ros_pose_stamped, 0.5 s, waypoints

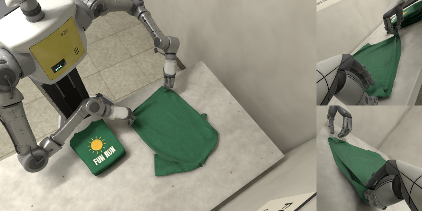R 421 37 36, 22 15 -96, 79 55 26, 0, tips 20 56 130, 25 65 137, 5 58 134, -11 54 132. L 459 342 42, 15 -21 -97, -56 79 -26, 25, tips 15 -30 134, 25 -71 136, 7 -71 136, -12 -72 131. Base. Camera 817 -301 1165, -25 39 -89, 81 58 3
right_pose: {position: {x: 0.4211, y: 0.0368, z: 0.0359}, orientation: {x: 0.457, y: 0.880, z: 0.118, w: 0.061}}
right_gripper: {position: 0.0000}
right_thumb: {thumb_x: 0.0198, thumb_y: 0.0558, thumb_z: 0.1295}
right_index: {index_x: 0.0252, index_y: 0.0652, index_z: 0.1369}
right_middle: {middle_x: 0.0048, middle_y: 0.0582, middle_z: 0.1340}
right_ring: {ring_x: -0.0111, ring_y: 0.0541, ring_z: 0.1315}
left_pose: {position: {x: 0.4589, y: 0.3420, z: 0.0424}, orientation: {x: -0.299, y: 0.945, z: -0.123, w: 0.040}}
left_gripper: {position: 0.0246}
left_thumb: {thumb_x: 0.0152, thumb_y: -0.0301, thumb_z: 0.1344}
left_index: {index_x: 0.0246, index_y: -0.0708, index_z: 0.1356}
left_middle: {middle_x: 0.0070, middle_y: -0.0710, middle_z: 0.1356}
left_ring: {ring_x: -0.0117, ring_y: -0.0716, ring_z: 0.1314}
base: {forward: 0.0000, left: 0.0000, turn_left: 0.000}

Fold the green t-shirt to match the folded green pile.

right_pose: {position: {x: 0.4208, y: 0.0370, z: 0.0359}, orientation: {x: 0.457, y: 0.880, z: 0.118, w: 0.061}}
right_thumb: {thumb_x: 0.0218, thumb_y: 0.0809, thumb_z: 0.1135}
right_index: {index_x: 0.0207, index_y: 0.0363, index_z: 0.1236}
right_middle: {middle_x: 0.0055, middle_y: 0.0488, middle_z: 0.1290}
left_pose: {position: {x: 0.4567, y: 0.3456, z: 0.0754}, orientation: {x: -0.299, y: 0.945, z: -0.124, w: 0.040}}
left_gripper: {position: 0.0368}
left_thumb: {thumb_x: 0.0138, thumb_y: -0.0231, thumb_z: 0.1344}
left_index: {index_x: 0.0246, index_y: -0.0787, index_z: 0.1356}
left_middle: {middle_x: 0.0064, middle_y: -0.0789, middle_z: 0.1356}
left_ring: {ring_x: -0.0117, ring_y: -0.0795, ring_z: 0.1315}
